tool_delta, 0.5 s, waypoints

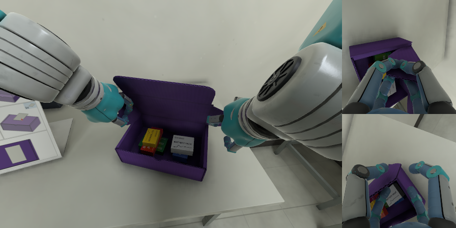R 140 231 214, 10 79 61, -21 61 -76, 49, tips 0 -32 123, 31 0 123, 0 30 123, -31 0 123. L -129 234 259, 11 84 53, -53 -40 75, 1, tips 0 6 123, 6 0 123, 0 -9 122, -9 0 123. Base. Head -3 42. Camera 382, 0 67 74, 100 0 0

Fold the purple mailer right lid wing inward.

R507497501489500463501t500500500i500500500m500501500r500500500 L500500501500500500499t500480485i473502479m500524483r526502481 B500500500 E500500
